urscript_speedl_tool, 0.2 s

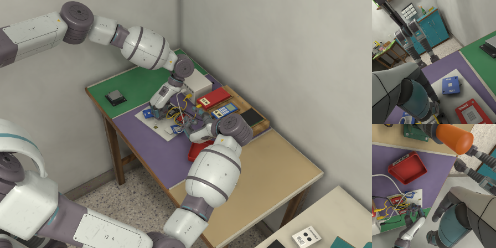R 27 1022 985, -39 6 92, -59 75 -30, 12, tips 21 35 153, 23 81 155, 9 54 93. L -97 1208 1159, 2 100 1, 69 -2 72, 0, tips 22 -47 152, 25 -67 154, 9 -54 86. Base. Camera 1234, 1 74 68, 100 -1 0

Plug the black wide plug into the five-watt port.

speedl(in_tool([0.000, 0.000, 0.000, 0.00, 0.00, 0.00]), a=5) # right
rq_move(229) # right
set_thumb([0.000, 0.000, 0.000]) # right
set_index([0.000, 0.000, 0.000]) # right
set_middle([0.000, 0.000, 0.000]) # right
speedl(in_tool([0.000, -0.009, -0.054, 0.00, 0.00, 0.00]), a=5) # left
rq_move(255) # left
set_thumb([-0.003, 0.027, 0.003]) # left
set_index([-0.006, -0.032, 0.005]) # left
set_middle([0.000, 0.000, 0.006]) # left
set_base([0.000, 0.000, 0.00])
